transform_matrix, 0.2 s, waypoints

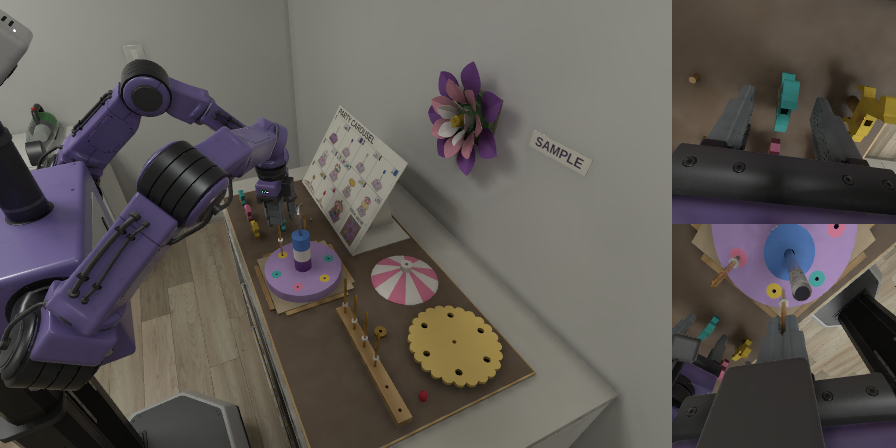R 481 36 182, -1 -2 -100, -62 -78 2, 5. L 536 196 51, 0 0 -100, -100 8 0, 57. Camera 280 -686 755, 35 70 -63, 89 -45 -1
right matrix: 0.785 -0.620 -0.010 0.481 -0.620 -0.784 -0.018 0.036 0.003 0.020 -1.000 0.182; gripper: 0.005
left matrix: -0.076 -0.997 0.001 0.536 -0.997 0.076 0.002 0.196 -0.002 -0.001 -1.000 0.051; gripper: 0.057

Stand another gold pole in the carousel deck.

right matrix: 0.783 -0.622 -0.004 0.486 -0.622 -0.783 -0.007 0.052 0.001 0.008 -1.000 0.169; gripper: 0.000
